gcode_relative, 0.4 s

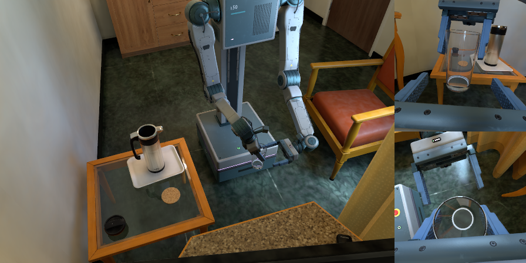R 564 -101 646, 13 48 -87, 96 -26 0, 68. L 564 -48 605, -5 -99 -10, -100 5 0, 110. Camera 1348 -585 1692, -69 16 -70, 28 96 -6

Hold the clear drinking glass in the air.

T1 G91 G1 X0.6 Y1.1 Z0.1 A-0.1 B0.0 C0.2 S58.5
T2 G91 G1 X-2.5 Y-44.8 Z-6.3
